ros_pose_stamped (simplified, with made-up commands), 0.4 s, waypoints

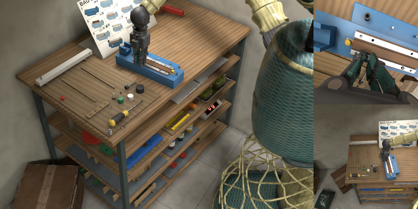R 655 -387 81, 2 4 -100, -84 54 0, 15. Base. Camera 601 1130 1276, -1 -71 -70, -100 1 0
pose: {position: {x: 0.6555, y: -0.3867, z: 0.0811}, orientation: {x: -0.478, y: 0.878, z: 0.012, w: 0.020}}
gripper: {position: 0.0146}
base: {forward: 0.0000, left: 0.0000, turn_left: 0.000}

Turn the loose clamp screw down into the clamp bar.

pose: {position: {x: 0.6487, y: -0.3849, z: 0.0809}, orientation: {x: -0.800, y: 0.599, z: 0.020, w: 0.014}}
